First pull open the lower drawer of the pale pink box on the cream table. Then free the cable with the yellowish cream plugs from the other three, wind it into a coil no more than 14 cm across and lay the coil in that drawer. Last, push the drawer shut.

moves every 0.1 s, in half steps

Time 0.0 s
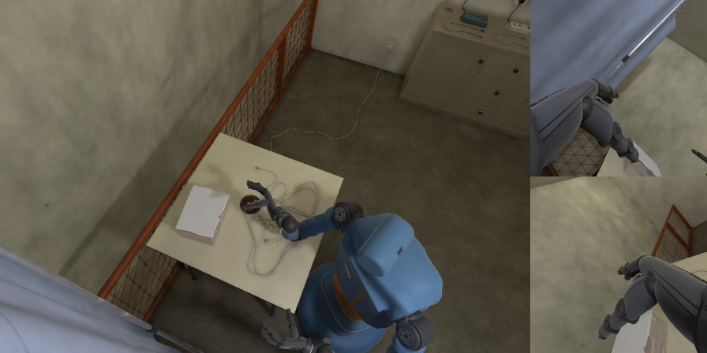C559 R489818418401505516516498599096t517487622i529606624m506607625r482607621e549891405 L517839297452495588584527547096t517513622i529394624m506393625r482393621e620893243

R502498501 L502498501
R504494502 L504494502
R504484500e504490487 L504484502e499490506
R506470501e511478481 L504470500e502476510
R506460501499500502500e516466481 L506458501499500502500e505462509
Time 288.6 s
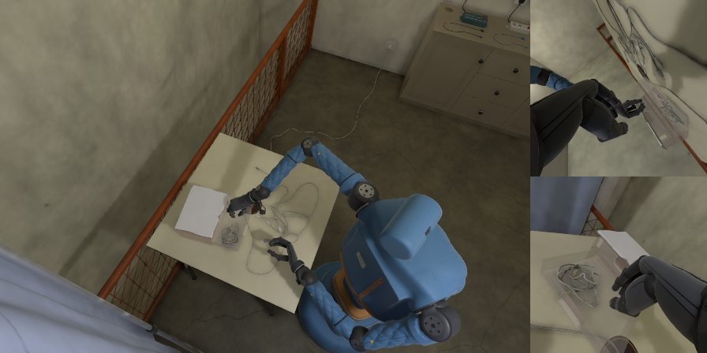C559 R475884427487599496401486495012t517532624i525562625m506561624r487540567e560800470 L516873378404509528472500404017t517470623i525437625m506436624r486436621e602860281

R502502510504534493500
R501502507504534493500
R501504507504534493500
R503514508503528495500
R502528510
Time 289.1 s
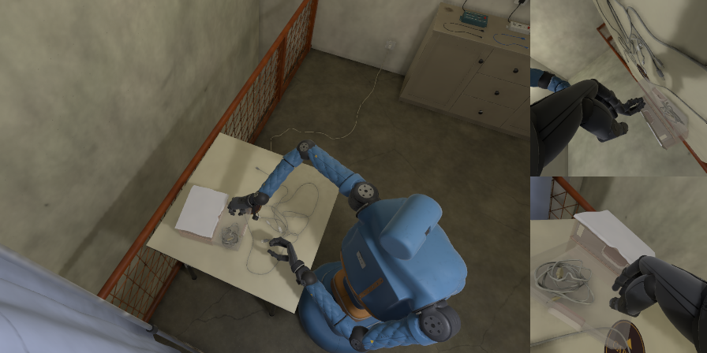C559 R475886430493600501404492525013t517532624i525562625m506562624r487540567e556801466 L516873379404509528472500404017t517470623i525437625m506436624r486436621e602860281

R502540510
R501540507500500500500
R501534503
R500528500
R503524499
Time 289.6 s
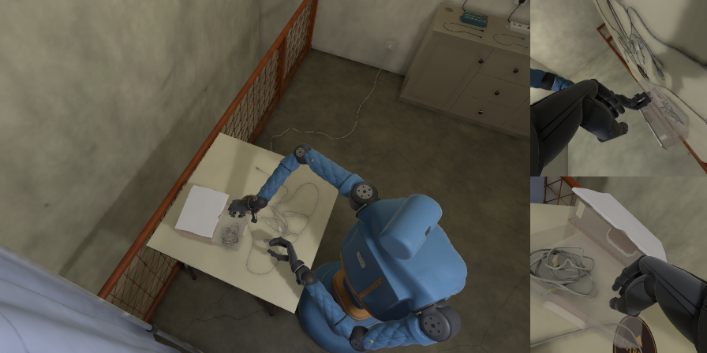C559 R474897431493600502404493527013t517532624i525562625m506562624r487540567e553805463 L516873379404509528472500404017t517470623i525437625m506436624r486436621e602860281

R503522499e486508487
R503518495e486504487
R497506488
R496498480
R497496479
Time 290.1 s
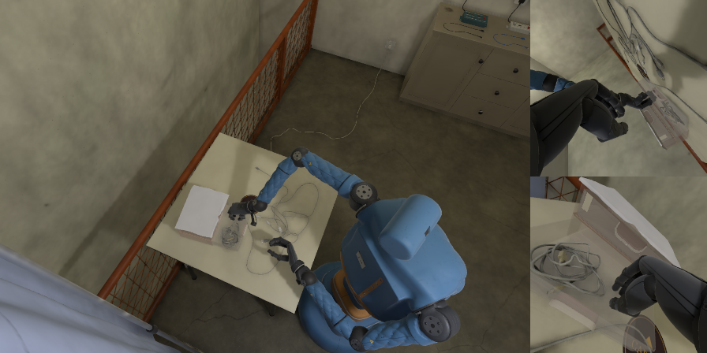C559 R474901429493600501404493526013t517532624i525562625m506562624r487540567e550806460 L516873379404509528472500404017t517470623i525437625m506436624r486436621e601860281

R496496476
R496496476
R495496478
R497496479
R497496479
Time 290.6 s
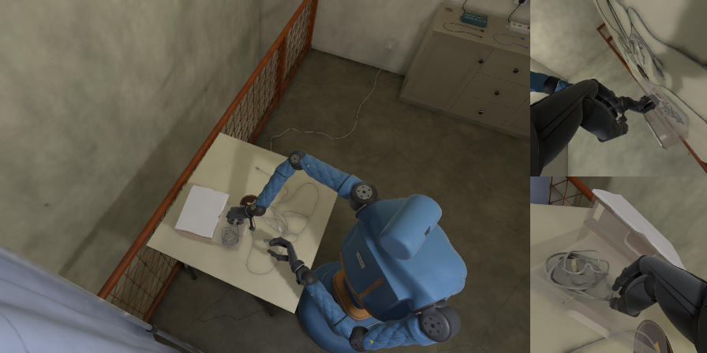C559 R472901423493600502404493526013t517532624i525562625m506562624r487540567e547807457 L516873379404509528472500404017t517470623i525437625m506436624r486436621e601860281

R497496479
R495496478
R495496478
R497496483
R501496489
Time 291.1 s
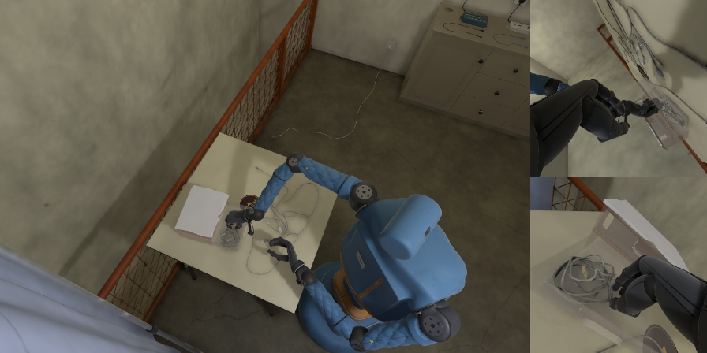C559 R470901418493600502404493527013t517532624i525562625m506562624r487540567e544808454 L516873379404509528472500404017t517470623i525437625m506436624r486436621e601860281

hold
hold
hold
hold
hold
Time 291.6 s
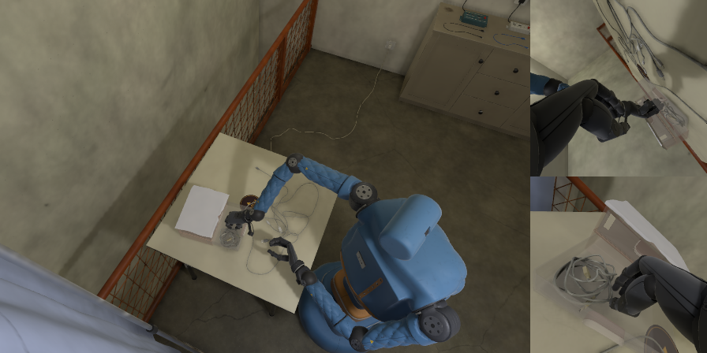C559 R470901417493600502404493526013t517532624i525562625m506562624r487540567e544808453 L517873379404509528472500404017t517470623i525437625m506436624r486436621e601860281

hold
R505496509
R508494520
R510494525
R510494525
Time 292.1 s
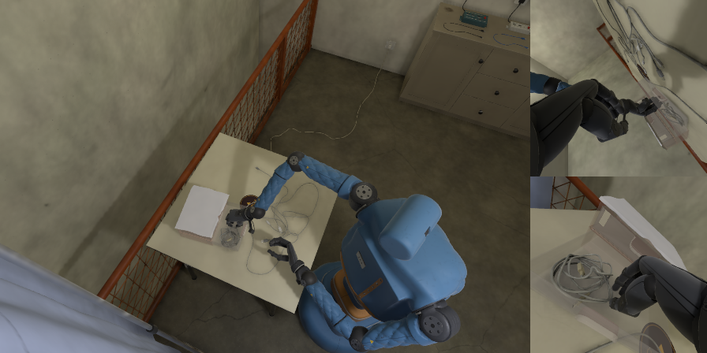C559 R471901421493600502404493526013t517532624i525562625m506562624r487540567e546807456 L517873379404509528472500404017t517470623i525437625m506436624r486436621e601860281

R510492525
R509488522
R509478518e508486511
R509468513
R510458507
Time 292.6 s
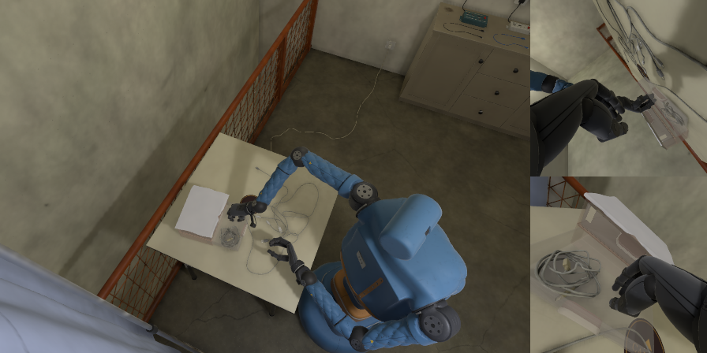C559 R473897427493600502404493526013t517532624i525562625m506562624r487540567e550804460 L516873378404509528472500404017t517470623i525437625m506436624r486436621e602860281

R510452498502500501500
R513450491503500508500
R518456486506500516500
R524464483507500526500
R527468477509500531500
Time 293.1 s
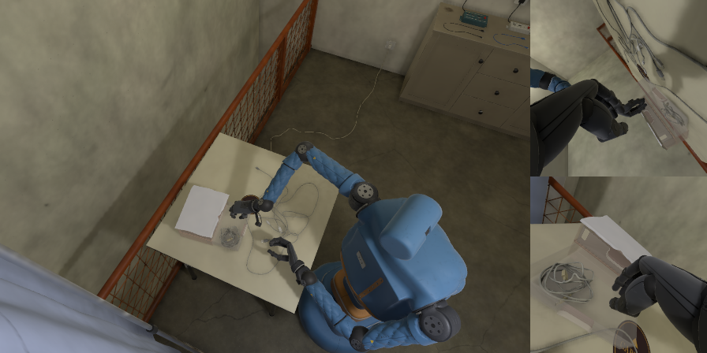C559 R477885425481598505405481526013t517532624i525562625m506562624r487540567e555802466 L517873379404509528472500404017t517470623i525437625m506436624r486436621e602860281

R527470477507500530500
R523476480506500525500
R512486488504500515500
R505494494
hold
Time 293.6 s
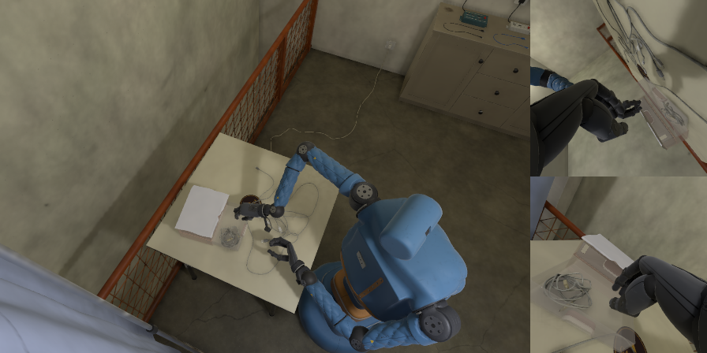C559 R480881421464593510411462525013t517532624i525562625m506562624r487540567e556804466 L516873379404509528472500404017t517470623i525437625m506436624r486436621e601860281

hold
Ri500501500
Rt514506500i501513502m500506502r500500501
Rt539521492i504540498m500528506r500501517
Rt548539477i506560487m500558499r499523545
Rt534551462i507562472m500569485r494573545
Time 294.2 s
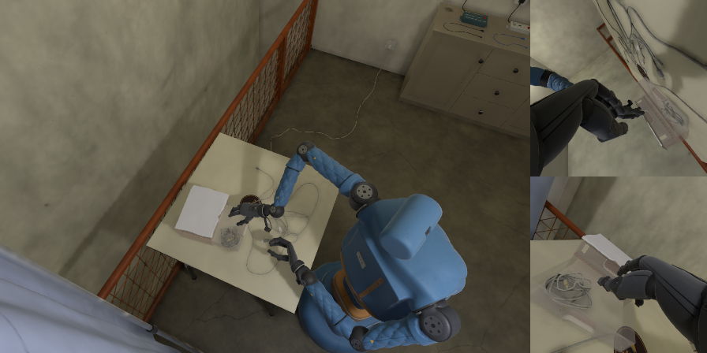C559 R480881421464593510411463525034t564560610i530614619m506606629r487551603e556804466 L516873379404509528472500404017t517470623i525437625m506436624r486436621e602860281

Rt503552458m500556475r491599511
Rt490533473r493576484
Rt490513490i500502498r498525487
Rt495500501i499488511m500499501r500502497
Rt497488509i495459526m500465518r502480511
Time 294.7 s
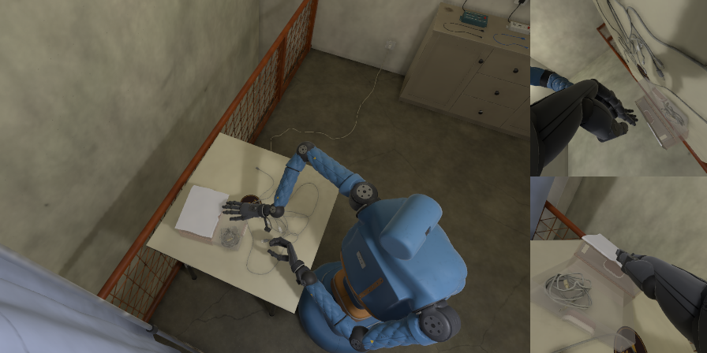C559 R480881421464593510411463525023t560599577i532632608m506645609r479635605e556804466 L517873379404509528472500404017t517470623i525437625m506436624r486436621e602860281

Rt490474512i493429525m500416507r506433510
Rt479462508i492423510m500408471r508410477
Rt467456497i495449499m500439455r505432452
Rt476470495r502473459
Rt486485495i499493498
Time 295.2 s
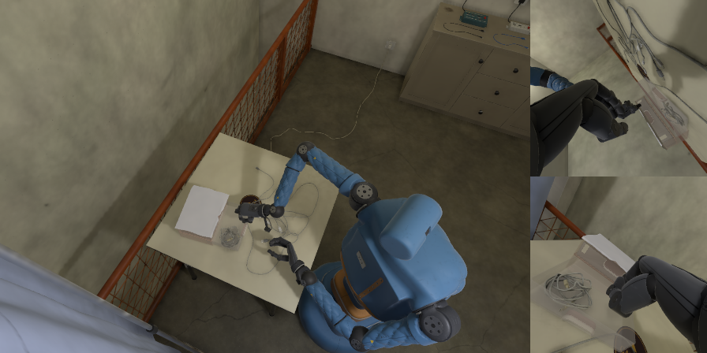C559 R480881421464593510411463525000t535550587i523541621m506544581r487540572e556804466 L517873379404509528472500404017t517470623i525437625m506436624r486436621e602860281

Rt492494495m500499494r500499494
Rt492495496i501508503m500500495r500500495 L502494496t500504500i500496500m500497500r500496500
Rt493495495i501510504 L501484480t500509500i501491500m500491500r499491500
R505496498501500503500t493495495 L498472459t500512500i501488500m500489500r499489500
R514500494503500508500t494496495i501512505 L493460437
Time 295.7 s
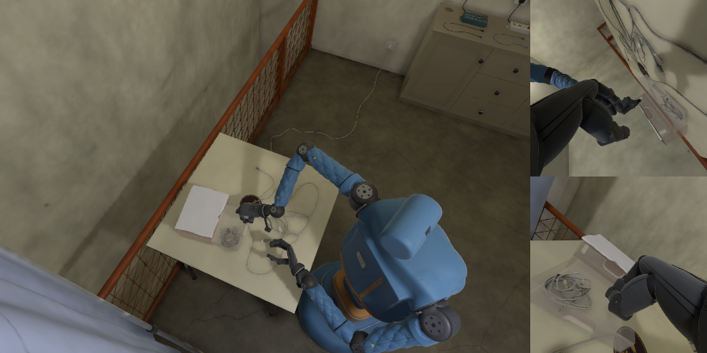C559 R480881421463592510411462525000t535547587i523537620m506544575r487540567e556804466 L516870374404509528472500404033t517478623i526428625m506428624r485428621e601859276

R527504486506500516500t494495495i501513505 L492448425500502500500t500501500i500499500m500499500r500499500
R541508480508500524500t495494495 L493438423501508498500t500504500i500497500m500496500r500496500
R550510475509502531500i501514505e477528475 L496432427499516497500t500509500i501492500m500491500r499491500
R553510473508502533500t495494496i501516506e470534465 L498430432497522496500t500512500i501489500m500488500r499489500
R552510472508500533500t495494496e475544465 L498430437498524495500i501492500r499492500
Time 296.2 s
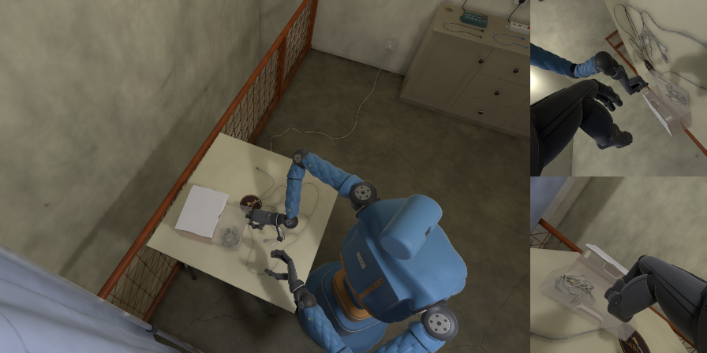C559 R491883415441579517424439522000t535544585i523536619m506544575r487540567e552810462 L514852353409511540460499408058t517490623i527416625m506416624r484416621e591837251

R545514475509500531500t496494496i501517506e484556465 L499440448498520495500
R539518479508502529500e492564467 L501454462498516495500
R521528488505502518500t496494496e498556472 L502472479499510497500
R501544498501500507500
R485550504t496497496 L503496499
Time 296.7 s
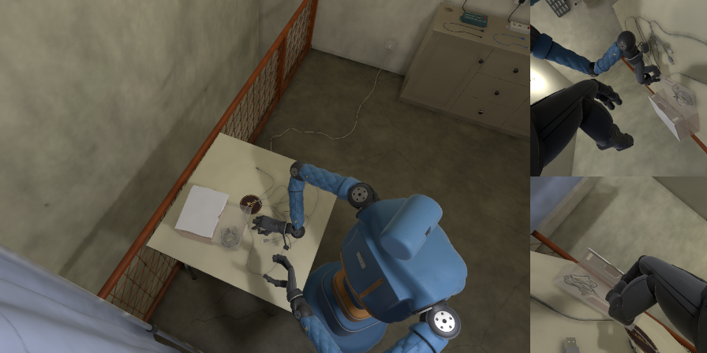C559 R496892412428567520436426519000t532540581i524547624m506544575r487540567e550824454 L514845347414514548451500413062t517493623i527414625m506413624r484414621e585813242

R479548506t497498498i501506502
R471530508t498500498i500503501 L503496499
R463512511t498500498i500501500
R459502511t498501499
R459498511t498501499i500501500
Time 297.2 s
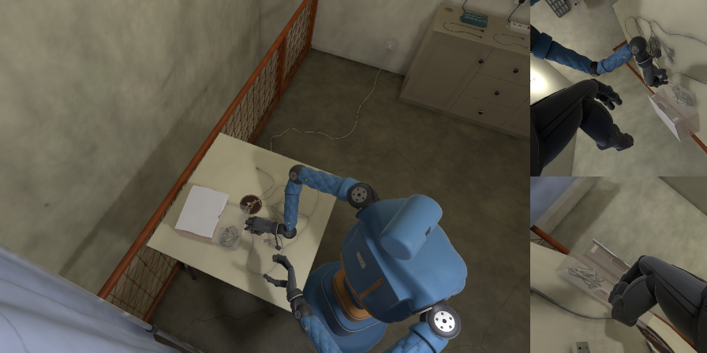C559 R486898415428567520436426519000t529541582i523547624m506544575r487540567e549827451 L514844347414514549451500413062t517493623i527414625m506413624r484414621e585813242

R458498513i500503501e488492492
R456496512
R454494511
R456494512t499501499i500502501
R458496513
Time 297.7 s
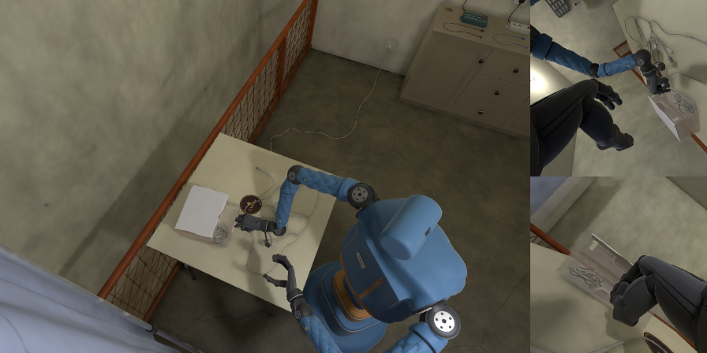C559 R474898419429567520436426519000t527542581i524548624m506544575r487540567e547826449 L514844347414514549451500413062t517493623i527414625m506413624r484414621e585813242

R458496513t497502499i500501500
R458496513
R459496511i500499500
R464496509t498501500i500498499
R471496508i500497499e488498483
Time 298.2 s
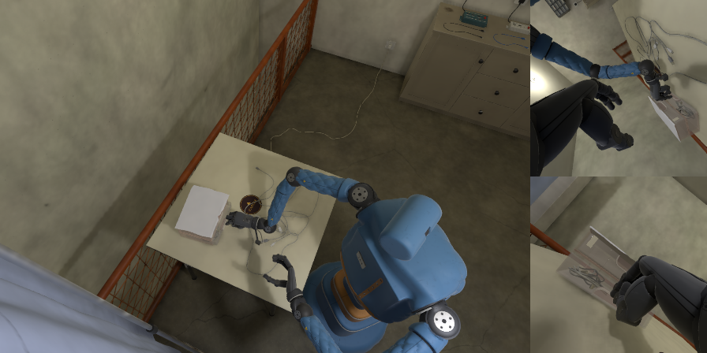C559 R462898422428567520436426519000t524544581i523547623m506544575r487540567e545826447 L514844347414514549451500413062t517493623i527414625m506413624r484414621e585813242

R481496506
R487496505i500499500
R490498502i500499500
R489496504502500501500i500501500
R489496504i500501500
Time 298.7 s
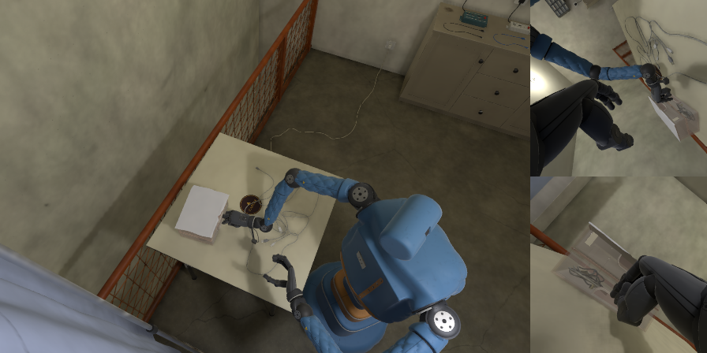C559 R458898423428567521436425519000t523544581i523546623m506544575r487540567e544826445 L514844347414514549451500413062t517493623i527414625m506413624r484414621e585813242

R490496502
R493496501
Ri500499500
Ri500499500
hold
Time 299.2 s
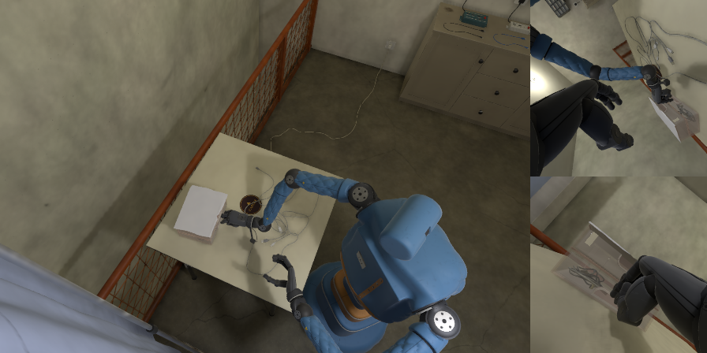C559 R456898424428567521436425519000t523544581i523547624m506544575r487540567e544826444 L514844347414514549451500413062t517493623i527414625m506413624r484414621e585813242

Ri500501500
hold
Ri500501500
hold
hold
R519484494
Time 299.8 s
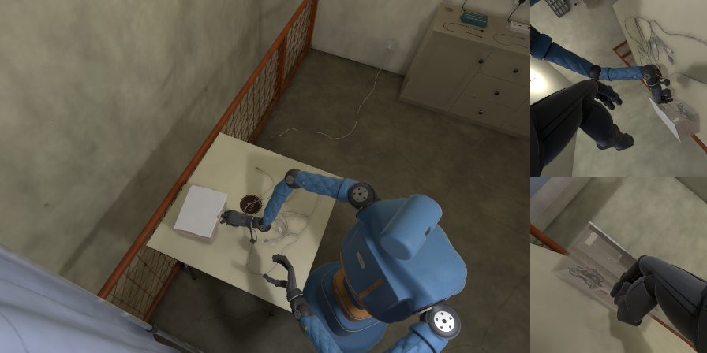C559 R456898424428567521436425518000t523544581i524547624m506544575r487540567e544826444 L514844347414514549451500413062t517493623i527414625m506413624r484414621e585813242

R538472490m500500499
R549464486i500499500
R552456485m500500499
R558438482m500500501
R565420481m500500501e519458543
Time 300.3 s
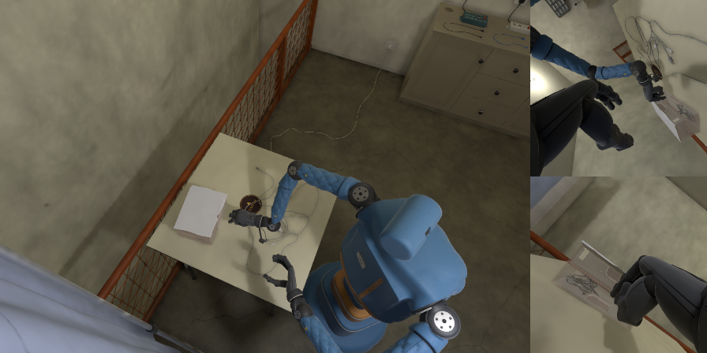C559 R469887420428567521436425519000t523544581i523547624m506544574r487540567e548820454 L514844347414514549451500413062t517493623i527414625m506413624r484414621e585813242

R570410481e522456542
R570408481e527462540
R567410482e527468536
R562418482e525474530
R548438483e517482520
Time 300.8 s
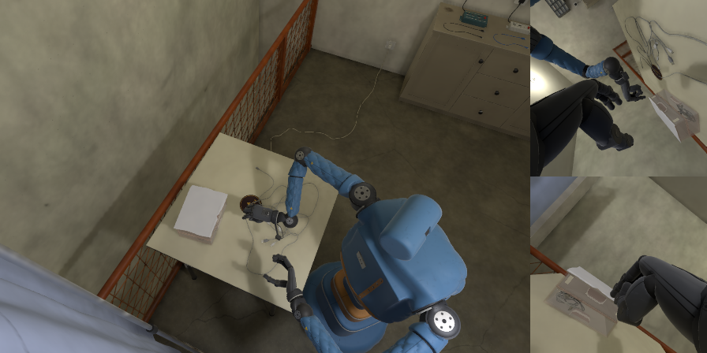C559 R487864415429567521436426519000t523544581i523547624m506544575r487540567e555809465 L514844347414514549451500413062t517493623i527414625m506413624r484414621e585813242

R532456489
R518478495
R507490499
hold
hold
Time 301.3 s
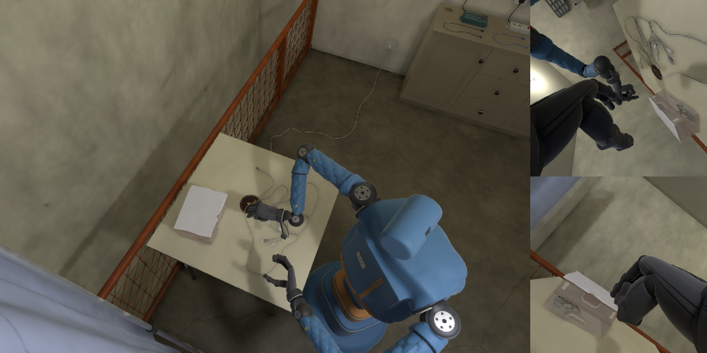C559 R491859414428567521436426518000t523544581i523547624m506544575r487540567e557808466 L514844347414514549451500413062t517493623i527414625m506413624r484414621e585813242

hold
hold
hold
hold
hold
